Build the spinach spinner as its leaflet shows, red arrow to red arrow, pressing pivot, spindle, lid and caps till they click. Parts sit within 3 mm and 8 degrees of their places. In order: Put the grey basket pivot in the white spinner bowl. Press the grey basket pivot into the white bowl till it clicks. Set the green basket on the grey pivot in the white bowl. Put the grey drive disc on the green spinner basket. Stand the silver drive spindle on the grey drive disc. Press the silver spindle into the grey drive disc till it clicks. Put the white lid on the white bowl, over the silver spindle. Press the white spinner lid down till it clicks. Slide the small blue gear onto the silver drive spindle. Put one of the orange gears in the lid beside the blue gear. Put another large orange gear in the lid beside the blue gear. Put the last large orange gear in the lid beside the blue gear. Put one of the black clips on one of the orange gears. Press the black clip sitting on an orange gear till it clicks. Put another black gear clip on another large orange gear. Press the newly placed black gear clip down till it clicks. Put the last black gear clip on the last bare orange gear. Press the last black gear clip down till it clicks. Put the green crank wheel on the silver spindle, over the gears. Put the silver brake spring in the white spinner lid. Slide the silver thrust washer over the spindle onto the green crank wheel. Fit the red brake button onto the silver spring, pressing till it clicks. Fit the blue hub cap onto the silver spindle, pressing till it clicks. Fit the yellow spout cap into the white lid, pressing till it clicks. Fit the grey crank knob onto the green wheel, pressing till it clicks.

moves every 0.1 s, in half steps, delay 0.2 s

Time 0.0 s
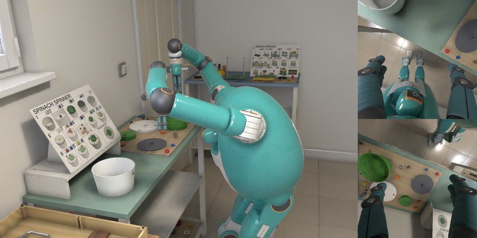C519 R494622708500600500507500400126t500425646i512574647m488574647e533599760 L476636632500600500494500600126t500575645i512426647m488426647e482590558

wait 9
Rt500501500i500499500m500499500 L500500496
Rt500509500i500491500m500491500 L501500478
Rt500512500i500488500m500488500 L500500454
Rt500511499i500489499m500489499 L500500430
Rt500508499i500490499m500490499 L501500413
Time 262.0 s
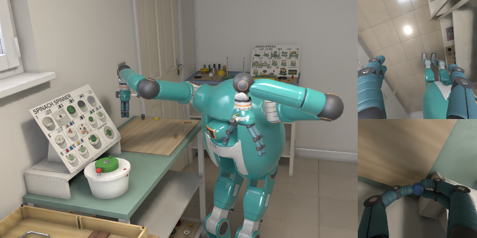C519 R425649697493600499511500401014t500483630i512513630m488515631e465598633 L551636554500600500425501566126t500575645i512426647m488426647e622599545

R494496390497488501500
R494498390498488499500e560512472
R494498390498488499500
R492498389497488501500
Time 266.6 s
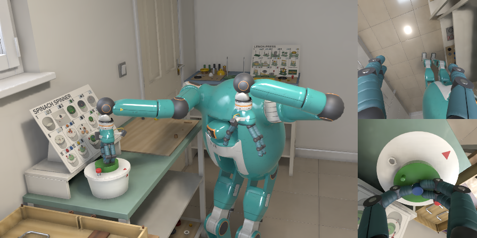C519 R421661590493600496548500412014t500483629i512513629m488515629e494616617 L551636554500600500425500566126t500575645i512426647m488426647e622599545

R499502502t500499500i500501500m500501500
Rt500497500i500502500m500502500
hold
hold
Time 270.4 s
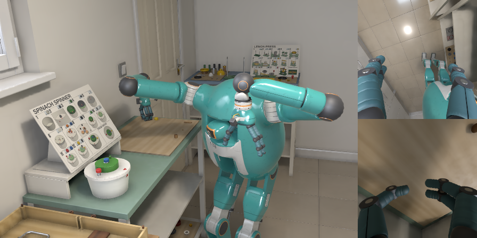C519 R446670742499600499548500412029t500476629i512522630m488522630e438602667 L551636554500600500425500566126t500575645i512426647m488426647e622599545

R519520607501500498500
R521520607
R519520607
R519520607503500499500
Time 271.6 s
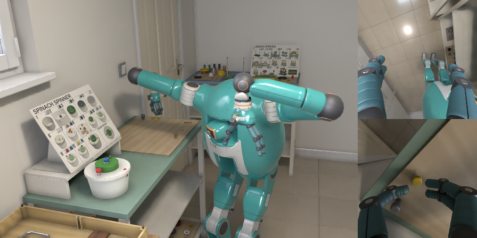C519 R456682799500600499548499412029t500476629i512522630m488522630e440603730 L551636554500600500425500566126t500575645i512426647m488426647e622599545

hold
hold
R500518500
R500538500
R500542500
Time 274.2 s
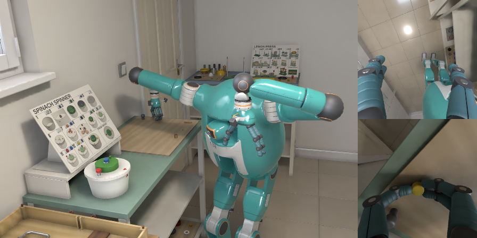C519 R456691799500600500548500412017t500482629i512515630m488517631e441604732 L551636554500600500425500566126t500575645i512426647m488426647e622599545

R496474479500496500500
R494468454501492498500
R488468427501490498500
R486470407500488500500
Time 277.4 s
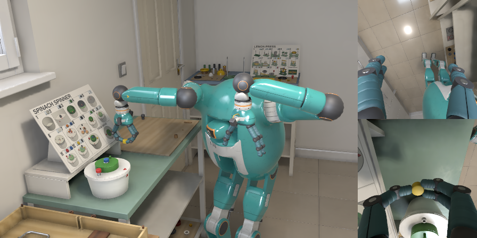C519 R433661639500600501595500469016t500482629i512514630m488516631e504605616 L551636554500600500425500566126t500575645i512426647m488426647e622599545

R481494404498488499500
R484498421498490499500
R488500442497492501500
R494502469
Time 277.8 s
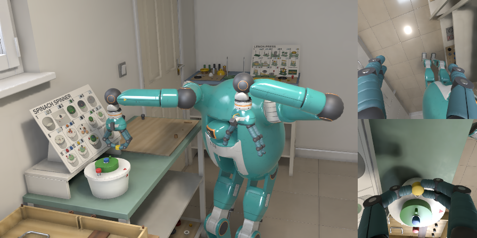C519 R429658617500600501598500479016t500482629i512514630m488516631e502605617 L551636554500600500425500566126t500575645i512426647m488426647e622599545

R498500490t500505498i500496498m500494497
Rt500504499m500495497
hold
hold
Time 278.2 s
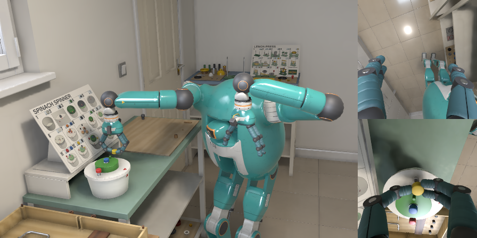C519 R427658606500600500599500483016t500482629i512514630m488516631e500606617 L551636554500600500425500566126t500575645i512426647m488426647e622599545

R500500500500498500500
R497508501
R494520504
R494524504
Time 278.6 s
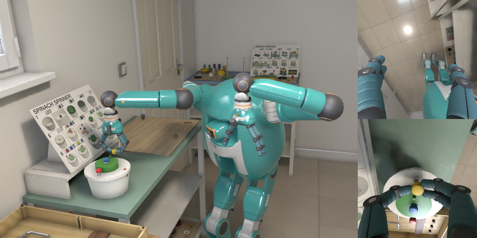C519 R427658606500600500599500484016t500482630i512514630m488516631e500606617 L551636554500600500425500566126t500575645i512426647m488426647e622599545

R497520501
R500516500
R500516500
R500512500
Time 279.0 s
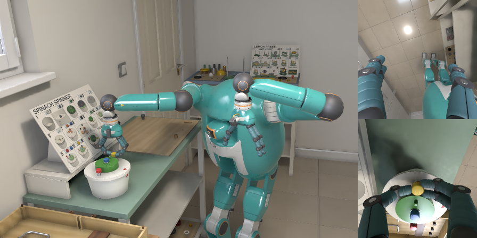C519 R426663607500600500599500484016t500482630i512514630m488516631e499608616 L551636554500600500425500566126t500575645i512426647m488426647e622599545

R500506500
hold
hold
R500506500
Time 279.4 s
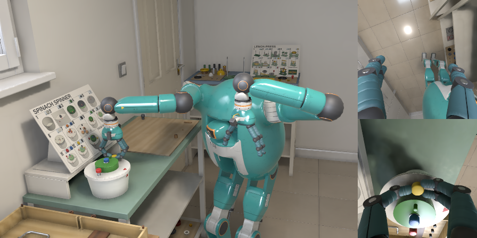C519 R426665607500600500599500484016t500482630i512514630m488516631e499609616 L551636554500600500425500566126t500575645i512426647m488426647e622599545

R498512499
R498512499
R500506500
hold
hold
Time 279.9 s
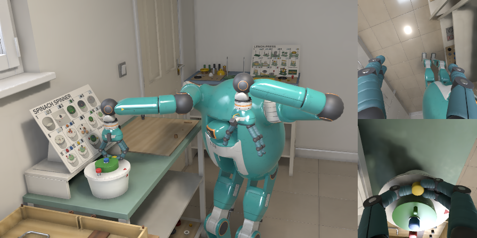C519 R426667607500600500599500484016t500482630i512514630m488516631e499610616 L551636554500600500425500566126t500575645i512426647m488426647e622599545

R500504500t500508496i500494497m500492496
R500508500t500512493i500491495m500489494
R500512500t500514492i500489494m500487493
R500518500t500515491i500488493m500486492
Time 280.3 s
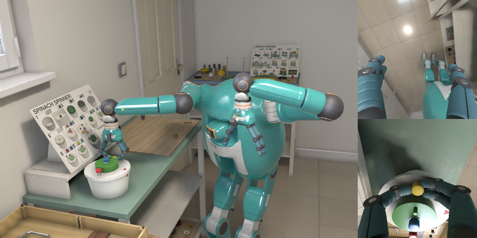C519 R426667607500600500599500484016t500482630i512514630m488516631e499610616 L551636554500600500425500566126t500575645i512426647m488426647e622599545

R500524500t500516491i500486493m500484492
R500528500t500517490i500486493m500484492e503506499
R498528499t500518489
Rm500485493
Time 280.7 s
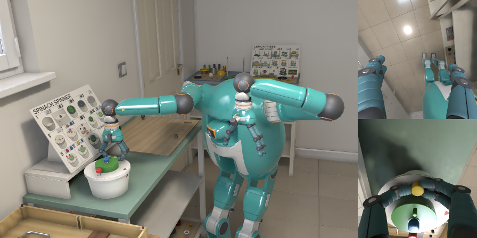C519 R426668607499600499599501484016t500482629i512513629m488516630e499611616 L552636554500600500425500566126t500575645i512426647m488426647e622599545

R498516499
R498506499
R498500499
R498496499
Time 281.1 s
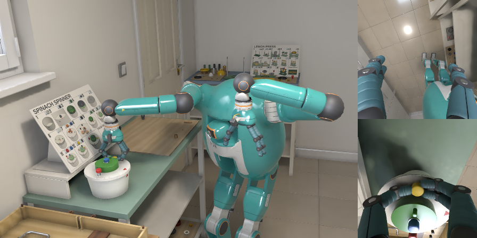C519 R426668607500600500599500484016t500482629i512513629m488516630e499610616 L551636554500600500425500566126t500575645i512426647m488426647e622599545

R500496500
Rt500516490i500487493
Rt500512492i500490494m500488494
Rt500514491i500488493m500486493
Rt500517489i500486492m500484491
R500502500
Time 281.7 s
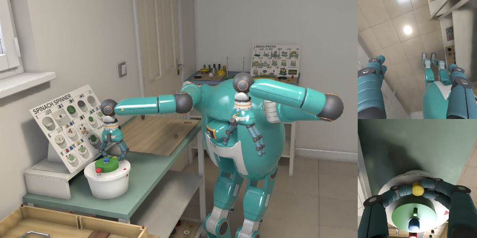C519 R426667607500600500599499484015t500483629i512514630m488516631e499610616 L551636554500600500425500566126t500575645i512426647m488426647e622599545

R500504500t500513492i500489494m500487494
Rt500505498i500496498m500495498
Rt500499500i500501500m500501500
R500506500t500498500i500502500m500502500
Rt500497500i500504500m500504500
R500504500t500497500
hold
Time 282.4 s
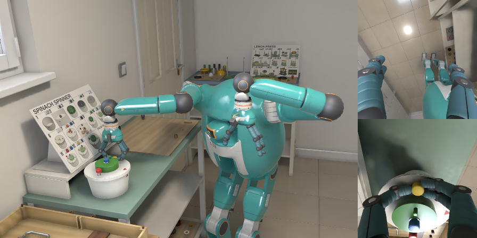C519 R426667607500600500599500484018t500481630i512515630m488517631e499610616 L551636554500600500425500566126t500575645i512426647m488426647e622599545

Rm500502501
Rm500502501
hold
Rm500502501
hold
Rm500503501
R500498500t500497500i500506500m500507501
R502480505
R504460517m500506500
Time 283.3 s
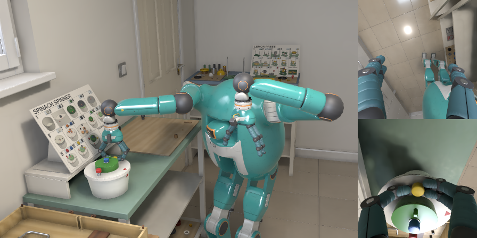C519 R426668607500600500599500484024t500478630i512518630m488520631e499610616 L551636554500600500425500566126t500575645i512426647m488426647e622599545

R511460551m500500499
R518474584m500498499
R521484601m500497500
R522492608503500499500m500498500e514482502
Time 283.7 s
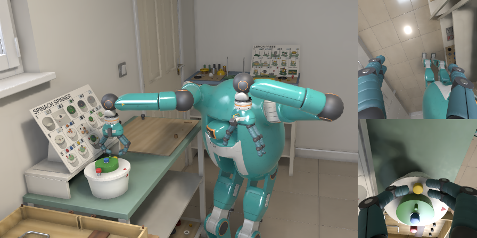C519 R426662610500600500599500484032t500476629i512523630m488527631e500607616 L551636554500600500425500566126t500575645i512426647m488426647e622599545

R524498609e503484503
R523500611e494486504
R523502611e487484505
R524502609503500499500e480482506
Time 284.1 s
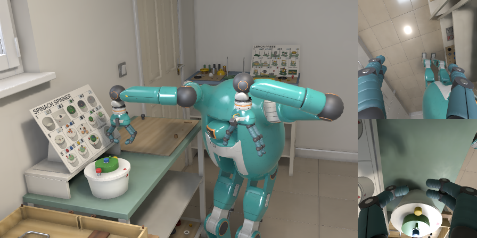C519 R432659635500600499599500484032t500475629i512524630m488524631e503603617 L551636554500600500425500566126t500575645i512426647m488426647e622599545

R524504609e470482509
R522504608e460482511
R522504610503500499500e452476516
R519508611e437474525
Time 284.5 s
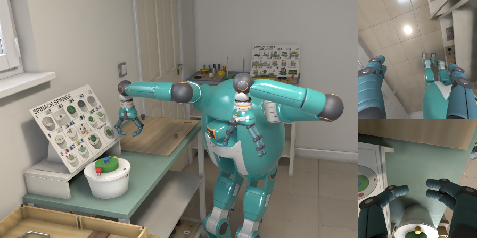C519 R436659656500600499599500484032t500475630i512524630m488524631e498599619 L551636554500600500425500566126t500575645i512426647m488426647e622599545

R513508610e425474531
R506508610e412480542
R500508609503502499500e406480555
R495510611e404482565
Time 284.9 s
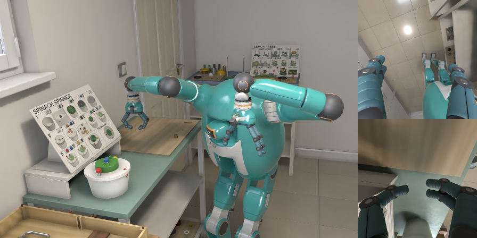C519 R440661683500600499599500484032t500475630i512524630m488524631e484593624 L551636554500600500425500566126t500575645i512426647m488426647e622599545

R493512611503500499500e406484575
R491512610
R492514608
R491512610
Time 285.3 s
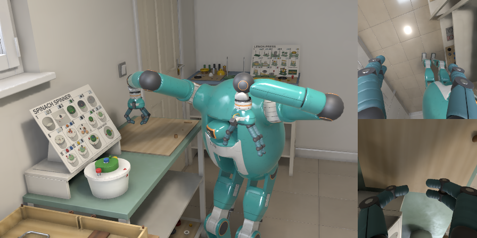C519 R439663707500600499599500484032t500475630i512524630m488524631e463588639 L551636554500600500425500566126t500575645i512426647m488426647e622599545

R494512609
R496512609503500499500
R496514609
R494514609
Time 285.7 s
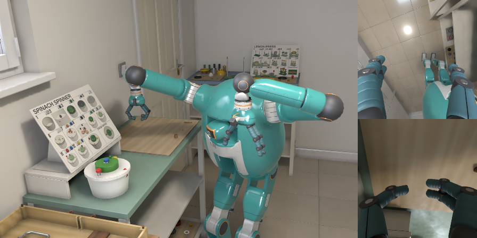C519 R437666731500600499599500484032t500475630i512524630m488524631e446587661 L551636554500600500425500566126t500575645i512426647m488426647e622599545

R494514609
R496516609
R496516609
R496516609
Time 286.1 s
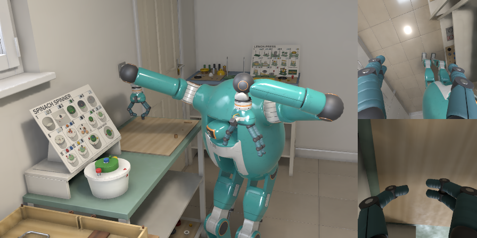C519 R436669755500600500599500484032t500475630i512524630m488524631e438590684 L551636554500600500425500566126t500575645i512426647m488426647e622599545

R496516608
R496518608
R498520604
R497522597
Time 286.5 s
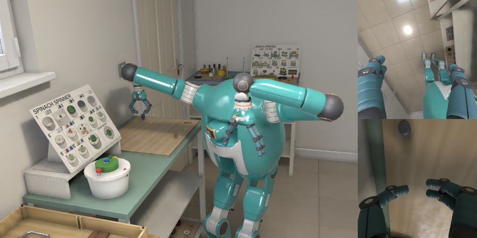C519 R435672779500600500599500484032t500475630i512524630m488524631e436594708 L551636554500600500425500566126t500575645i512426647m488426647e622599545

R499520578
R498516558
R498510530
R499504508
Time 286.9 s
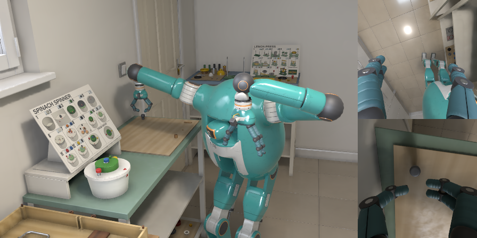C519 R434677800500600500599499484032t500475630i512524630m488524631e441599729 L551636554500600500425500566126t500575645i512426647m488426647e622599545

hold
hold
hold
hold
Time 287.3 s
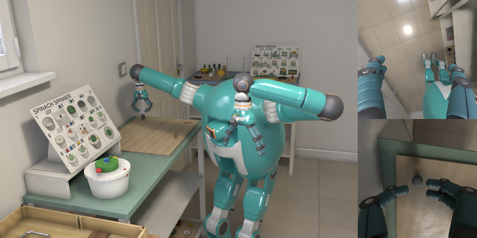C519 R434678804500600500599500484032t500475630i512524630m488524631e443600733 L551636554500600500425500566126t500575645i512426647m488426647e622599545

R502518501
R501534503
R501538503
R500534500
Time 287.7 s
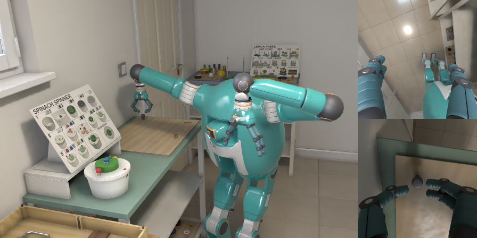C519 R434681804500600500599500484032t500475630i512524630m488524631e443600733 L551636554500600500425500566126t500575645i512426647m488426647e622599545

R500520500
hold
hold
Rt500504500i500496500m500496500
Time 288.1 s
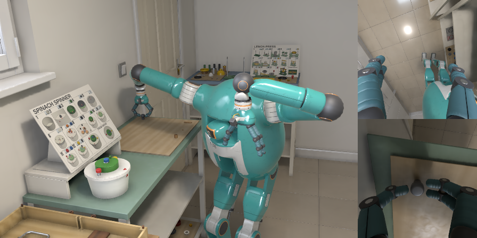C519 R434686804500600500599500484032t500475630i512524630m488524631e444601736 L551636554500600500425500566126t500575645i512426647m488426647e622599545

Rt500505500i500495500m500495500
Rm500495500
Rt500503500i500495500m500495500
Rt500502500i500495500m500495500
Rt500499500i500495500m500495500
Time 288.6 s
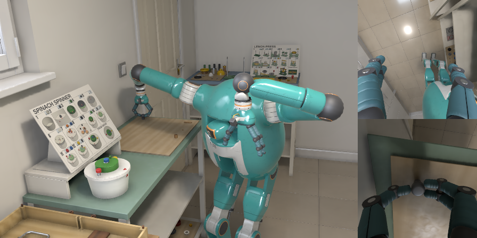C519 R434686804500600500599500484022t500480630i512519630m488519631e444601736 L551636554500600500425500566126t500575645i512426647m488426647e622599545

Rt500499499i500500499m500499499
Rt500503498i500499499m500499499
Rt500506496i500498498m500498498
Rt500507497i500496498m500496498
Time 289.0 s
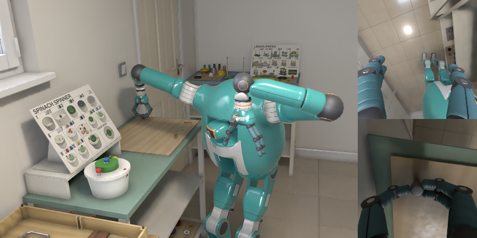C519 R434686804500600500599500484020t500479630i512516630m488516631e444601736 L551636554500600500425500566126t500575645i512426647m488426647e622599545

Rt500506498i500495498m500495498
hold
hold
R501488492i500494498m500494498
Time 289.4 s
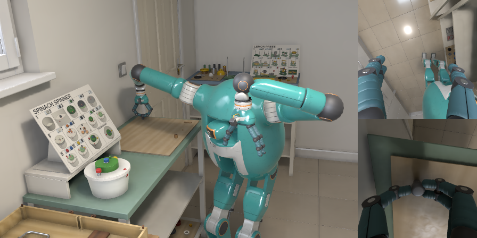C519 R434686804500600500599500484018t500481628i512516630m488516630e444601736 L551636554500600500425500566126t500575645i512426647m488426647e622599545

R502474477
R503466449
R505464424
R505458408
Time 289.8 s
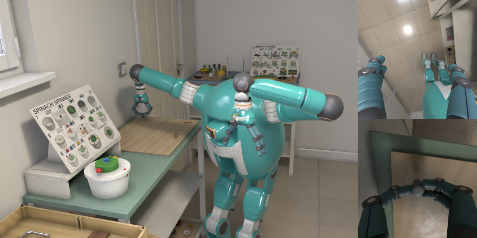C519 R434683801500600500599500484018t500481629i512516630m488516631e443600733 L551636554500600500425500566126t500575645i512426647m488426647e622599545

R504454401
R502454400
R502454400
R500456400
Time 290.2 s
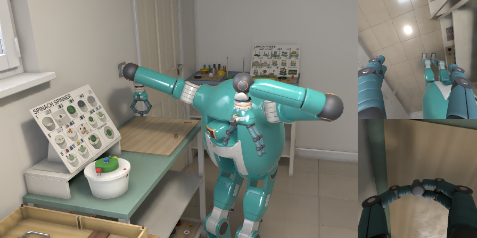C519 R435673780499600501599501484018t500481629i512516630m488515631e437594712 L551636554500600500425501566126t500575645i512426647m488426647e622599545

R497458398
R496462395
R496466395
R494470395
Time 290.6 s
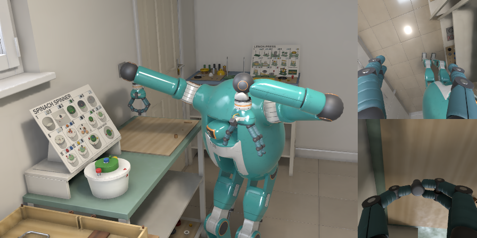C519 R435665761499600501599501484018t500481629i512516630m488515631e437589689 L551636554500600500425501566126t500575645i512426647m488426647e622599545

R492470394
R492472394
R492476394
R493478392497500501500
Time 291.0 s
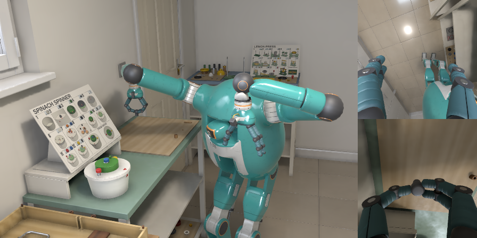C519 R434657735500600501599500484018t500481629i512516630m488515631e445587665 L551636554500600500425501566126t500575645i512426647m488426647e622599545

R491480391
R491482391
R491484391
R491484391
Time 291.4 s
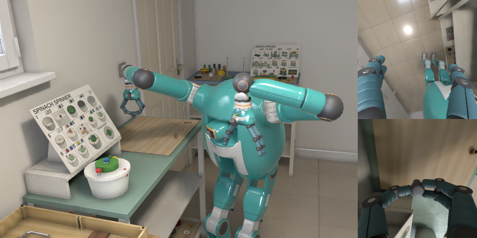C519 R433652711500600501599500484018t500481629i512516630m488515631e458588644 L551636554500600500425501566126t500575645i512426647m488426647e622599545

R489484390
R489486390497500501500
R491490391
R491490391
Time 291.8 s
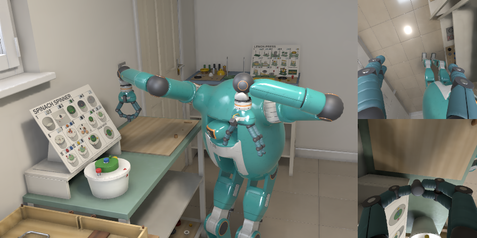C519 R431649687500600501599500484018t500481629i512516630m488515631e474594629 L551636554500600500425501566126t500575645i512426647m488426647e622599545

R489492390
R489494390e550514480
R489494390497498501500
R487494390
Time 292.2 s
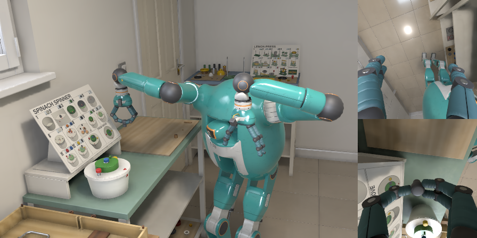C519 R430647666500600501599500483018t500481629i512516630m488515631e488599621 L551636554500600500425500566126t500575645i512426647m488426647e622599545

R490496389
R490498389
R489500390497500501500
R489502390
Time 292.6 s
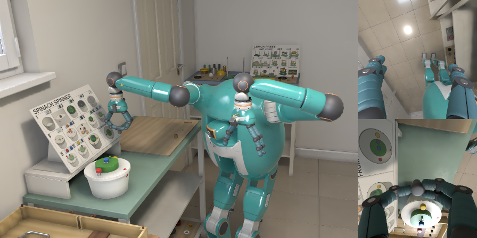C519 R428646638500600501599500484018t500481629i512516630m488515631e496603618 L551636554500600500425500566126t500575645i512426647m488426647e622599545

R489504390
R487508394e490500502
R489510401496500500500
R490508419
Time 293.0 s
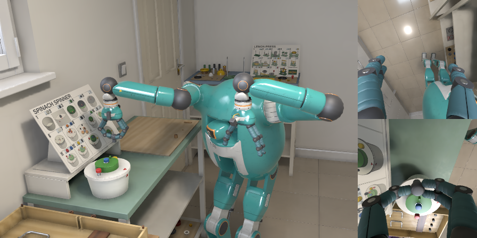C519 R426646617500600501599500484018t500481629i512516630m488515631e497606617 L551636554500600500425500566126t500575645i512426647m488426647e622599545

R493510440
R495504467
R498502490
hold
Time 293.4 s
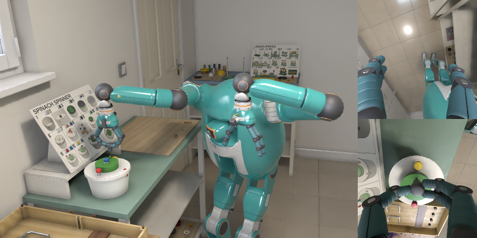C519 R424649599500600501599500484018t500481629i512516630m488515631e494606618 L551636554500600500425500566126t500575645i512426647m488426647e622599545

hold
R497500503498500490500t500505499i500494497m500494497
R493500506495500482500
R493500506495500487500
